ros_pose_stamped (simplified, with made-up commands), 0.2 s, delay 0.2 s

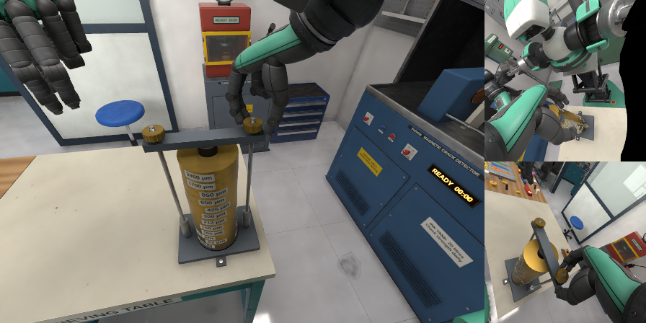R 403 -91 1142, 0 0 -100, 78 62 0, 37, tips 15 21 124, 23 73 125, 6 73 125, -10 40 66, -21 39 59. L 404 159 1205, 0 -1 -100, 83 56 0, 48, tips 15 -15 124, 23 -79 125, 6 -78 125, -10 -40 66, -21 -39 59. Base. Camera 136 -17 1310, 72 -15 -68, -18 -98 2
right_pose: {position: {x: 0.4029, y: -0.0908, z: 1.1418}, orientation: {x: -0.435, y: -0.900, z: 0.001, w: 0.002}}
right_gripper: {position: 0.0370}
right_thumb: {thumb_x: 0.0150, thumb_y: 0.0208, thumb_z: 0.1240}
right_index: {index_x: 0.0235, index_y: 0.0726, index_z: 0.1254}
right_middle: {middle_x: 0.0062, middle_y: 0.0730, middle_z: 0.1254}
right_ring: {ring_x: -0.0097, ring_y: 0.0400, ring_z: 0.0660}
right_little: {little_x: -0.0210, little_y: 0.0389, little_z: 0.0593}
left_pose: {position: {x: 0.4040, y: 0.1588, z: 1.2050}, orientation: {x: 0.466, y: 0.885, z: -0.003, w: 0.003}}
left_gripper: {position: 0.0480}
left_thumb: {thumb_x: 0.0151, thumb_y: -0.0154, thumb_z: 0.1243}
left_index: {index_x: 0.0233, index_y: -0.0786, index_z: 0.1253}
left_middle: {middle_x: 0.0064, middle_y: -0.0782, middle_z: 0.1254}
left_ring: {ring_x: -0.0099, ring_y: -0.0404, ring_z: 0.0657}
left_little: {little_x: -0.0214, little_y: -0.0385, little_z: 0.0591}
base: {forward: 0.0000, left: 0.0000, turn_left: 0.000}

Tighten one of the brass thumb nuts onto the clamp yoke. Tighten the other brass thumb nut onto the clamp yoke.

right_pose: {position: {x: 0.4047, y: -0.0903, z: 1.1405}, orientation: {x: -0.043, y: -0.999, z: 0.002, w: 0.002}}
right_gripper: {position: 0.0373}
right_thumb: {thumb_x: 0.0152, thumb_y: 0.0208, thumb_z: 0.1240}
right_index: {index_x: 0.0236, index_y: 0.0733, index_z: 0.1254}
right_middle: {middle_x: 0.0062, middle_y: 0.0724, middle_z: 0.1247}
right_ring: {ring_x: -0.0097, ring_y: 0.0400, ring_z: 0.0655}
right_little: {little_x: -0.0216, little_y: 0.0388, little_z: 0.0593}
left_pose: {position: {x: 0.4043, y: 0.1596, z: 1.2048}, orientation: {x: 0.467, y: 0.884, z: -0.003, w: 0.003}}
left_gripper: {position: 0.0484}
left_thumb: {thumb_x: 0.0151, thumb_y: -0.0155, thumb_z: 0.1240}
left_index: {index_x: 0.0233, index_y: -0.0791, index_z: 0.1253}
left_middle: {middle_x: 0.0064, middle_y: -0.0791, middle_z: 0.1254}
left_little: {little_x: -0.0211, little_y: -0.0385, little_z: 0.0592}
base: {forward: 0.0001, left: 0.0001, turn_left: 0.000}
